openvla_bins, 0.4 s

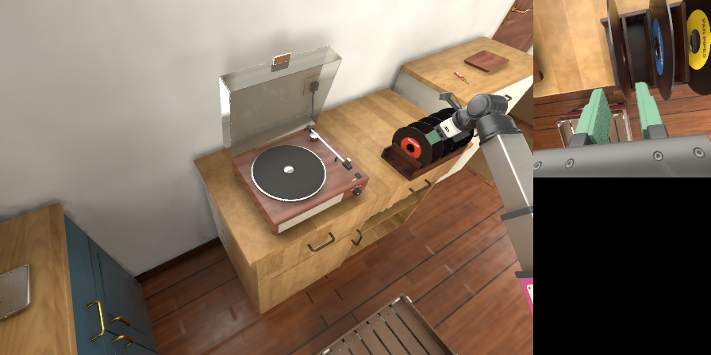R 583 -142 928, -20 30 93, 87 -38 31, 31. Camera 828, 0 -64 -77

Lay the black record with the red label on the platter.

123 130 153 128 128 128 77
